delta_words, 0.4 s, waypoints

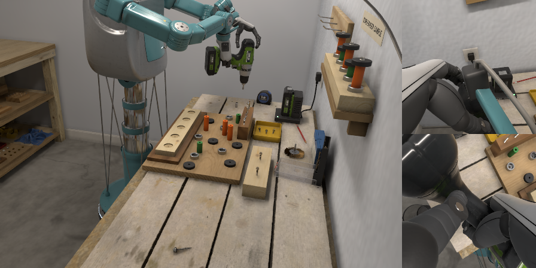R 129 442 1706, -2 68 73, 12 73 -67, 0, tips 24 63 103, 23 62 121, 5 33 81. L 230 354 1685, 7 87 -49, -99 0 -13, 76, tips 15 -1 124, 21 -92 125, 4 -93 125. Base. Camera 648, 1 44 90, 100 -3 0

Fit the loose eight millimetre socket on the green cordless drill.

R left 1 up 5 near 1 tipnear 1 tipright 1t502517488i497475488m500495488 L down 6 near 4 tipaway 0 close 1i500500500m500500500
